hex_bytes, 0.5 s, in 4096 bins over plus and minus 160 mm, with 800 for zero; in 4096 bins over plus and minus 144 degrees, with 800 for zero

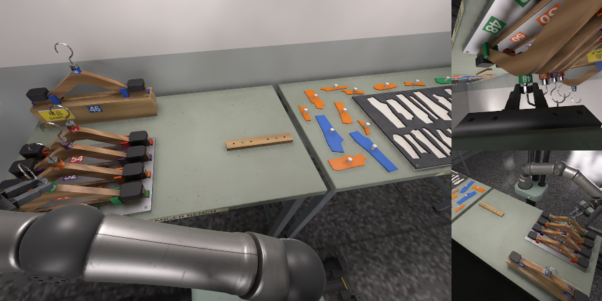R -477 464 251, 43 39 81, -87 -6 49, 24. Base. Camera 626, 0 79 62, 100 0 0

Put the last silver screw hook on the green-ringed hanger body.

7F67FE7F87F7815817FFF800800800
